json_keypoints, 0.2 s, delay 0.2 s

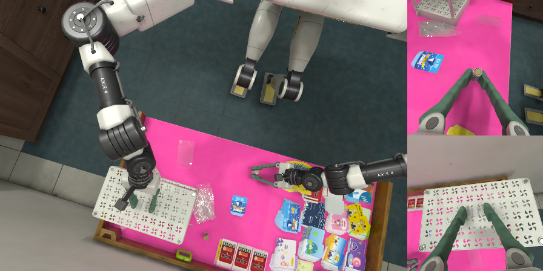R 844 -336 293, 57 2 -82, 4 -100 0, 44. L 620 41 57, 9 -70 -71, -99 -13 0, 16. Camera 709 -170 1080, -18 -5 -98, -28 96 0
{"right": {"points": [775.1, -338.9, 391.1, 842.6, -304.0, 292.8, 845.2, -368.1, 292.9]}, "left": {"points": [608.9, 125.7, 141.6, 602.0, 39.2, 56.8, 637.3, 43.7, 56.8]}}

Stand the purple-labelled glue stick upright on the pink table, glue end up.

{"right": {"points": [745.8, -339.7, 427.1, 813.1, -303.3, 328.8, 816.0, -370.4, 328.8]}, "left": {"points": [608.8, 126.1, 125.2, 609.4, 40.5, 40.4, 629.7, 43.1, 40.4]}}
